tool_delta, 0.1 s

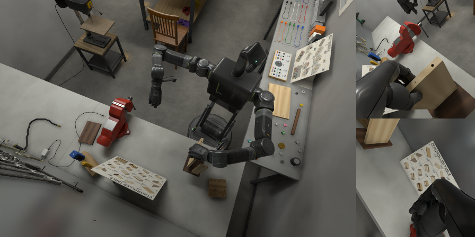R -144 1051 568, -17 99 0, 0 0 -100, 0, tips 21 44 80, 18 47 124, 6 44 74, -10 40 66, -23 39 60. L 107 1030 241, 0 100 1, 83 0 -56, 8, tips 15 -41 124, 19 -66 125, 4 -63 125, -12 -59 121, -28 -61 109. Base. Camera 1380, -1 91 41, 100 1 0

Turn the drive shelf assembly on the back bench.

R504498497500500500500t501499500i500501501m500500500r500500500l500500500 L504503496500499500492t501460474i501525490m501513495r501505498
